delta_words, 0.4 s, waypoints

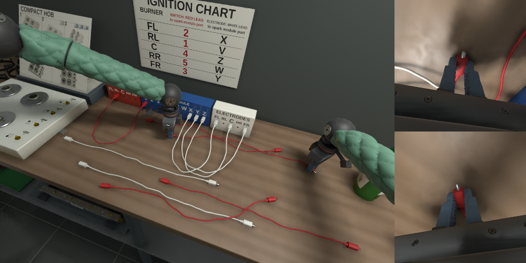R 510 650 499, 0 100 0, -86 0 -51, 14. L -75 650 655, 0 100 0, 10 0 99, 14. Base. Camera 663, 5 69 72, 100 -7 0

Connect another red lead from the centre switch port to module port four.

R left 8 up 16 near 1 ccw 1 close 14 L left 8 up 17 near 1 cw 1 close 14 B500500500
